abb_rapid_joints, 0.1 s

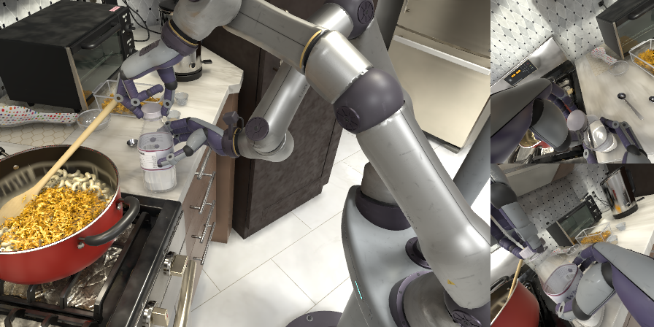R joints -31 35 114 62 -64 30, 592 -103 94, 88 33 -35, 35 -94 0, 62, tips 17 9 137, 26 88 138, 5 87 137, -15 84 134. L joints -45 53 46 -43 72 54, 599 -94 201, 1 0 -100, -100 -7 -1, 32, tips 16 -25 137, 25 -76 137, 6 -72 137, -11 -28 71. Camera 432 522 579, -3 -77 -64, -100 0 6
T_ROB_R: MoveAbsJ [-31.2,35.0,114.0,62.1,-64.0,30.3], vmax, fine, tool0;
T_ROB_R: g_MoveTo 61.9;
T_ROB_R: Set_thumb [17.3,8.9,136.7];
T_ROB_R: Set_index [25.8,87.8,137.7];
T_ROB_R: Set_middle [5.5,86.9,137.5];
T_ROB_R: Set_ring [-14.8,84.2,134.2];
T_ROB_L: MoveAbsJ [-45.5,52.9,46.3,-43.4,71.7,53.5], vmax, fine, tool0;
T_ROB_L: g_MoveTo 32.2;
T_ROB_L: Set_thumb [16.0,-25.1,136.6];
T_ROB_L: Set_index [24.7,-75.8,137.4];
T_ROB_L: Set_middle [5.5,-71.8,136.9];
T_ROB_L: Set_ring [-11.0,-27.7,70.8];

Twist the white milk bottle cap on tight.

T_ROB_R: MoveAbsJ [-31.1,35.0,114.0,62.0,-64.0,30.4], vmax, fine, tool0;
T_ROB_R: g_MoveTo 47.1;
T_ROB_R: Set_thumb [17.3,19.9,136.7];
T_ROB_R: Set_index [26.8,80.9,137.8];
T_ROB_R: Set_middle [4.5,81.2,136.5];
T_ROB_R: Set_ring [-15.8,82.3,134.2];
T_ROB_L: MoveAbsJ [-45.3,53.0,47.0,-43.3,71.4,53.8], vmax, fine, tool0;
T_ROB_L: g_MoveTo 17.4;
T_ROB_L: Set_thumb [18.1,-46.0,131.5];
T_ROB_L: Set_index [23.7,-65.3,134.8];
T_ROB_L: Set_middle [5.5,-63.8,134.1];
T_ROB_L: Set_ring [-10.9,-27.7,70.6];
